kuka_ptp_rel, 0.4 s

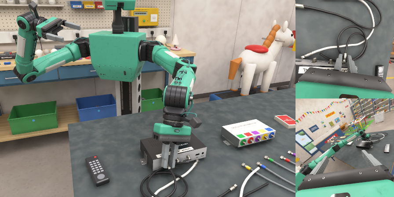R joints 73 26 -32 101 -73 66 1, 564 -12 378, 4 98 -19, 95 -10 -31, 110. L joints 87 36 -77 38 79 -70 39, 865 480 40, 41 -1 -91, 56 -78 26, 17. Torso joints 513. Camera 1405 549 492, -89 -23 -40, -25 97 1

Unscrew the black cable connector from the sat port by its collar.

L: PTP_REL {A1 -7.46, A2 4.79, A3 13.10, A4 1.28, A5 14.49, A6 5.99, A7 -8.10}
L: GRIP(7.6)
